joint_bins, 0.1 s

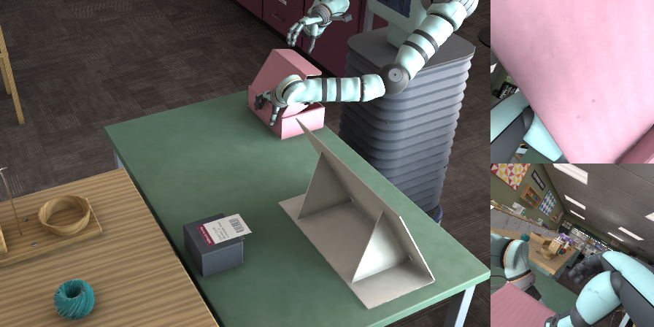R joints 35 13 -43 130 133 104 -154, 437 20 1052, 48 34 -81, 86 0 51, 60, tips 13 3 105, 18 75 105, 3 76 105. L joints 52 22 -36 56 -112 70 84, 571 44 853, 18 -21 -96, 0 98 -21, 70, tips 13 2 104, 18 -80 106, 3 -81 105. Torso joints 289. Base. Camera 1384 1523 1901, -36 -72 -59, -89 45 0

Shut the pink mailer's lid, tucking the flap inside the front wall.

128 128 128 128 128 128 128 190 128 128 128 128 128 128 128 128 128 128 128 128 128 128 128 128 224 128 128 128 128 128 128 128 128 128 128 128 128 128
